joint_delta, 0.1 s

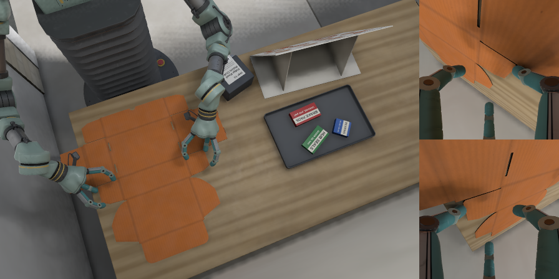R joints 37 30 -28 86 81 -80 -11, 630 -184 847, 47 48 -74, 39 64 66, 87, tips 0 -51 147, 45 26 147, -45 26 147. L joints 35 29 -33 93 62 -74 12, 640 169 849, 61 -36 -70, -51 50 -70, 87, tips 0 51 146, 45 -26 146, -45 -26 146. Torso joints 382. Base. Camera 871 76 1956, -24 12 -96, 37 93 2

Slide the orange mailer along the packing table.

R500500500497499501496506t500490500i500500500m500500500 L498499500498498503498504t500507500i500500500m499500500 B500500500
